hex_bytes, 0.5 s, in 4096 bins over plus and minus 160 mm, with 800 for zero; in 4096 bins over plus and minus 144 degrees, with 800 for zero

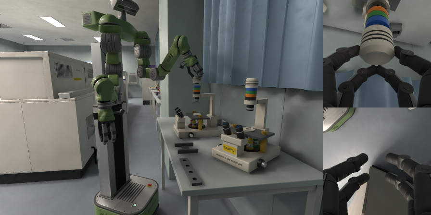R -258 278 753, 0 100 1, 55 0 -83, 26, tips 19 -21 147, 18 21 147, -18 21 147, -18 -21 146. L 250 -7 1164, 50 84 19, -36 0 93, 45, tips 19 30 146, 18 -31 146, -18 -6 146, -18 4 146. Base. Camera 1195, 0 17 99, 100 2 0

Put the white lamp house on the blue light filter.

800800800800800800CA780080080080080080080080080080080080081680585A7FB806803C1B800800800800800800800800800800800800800800800
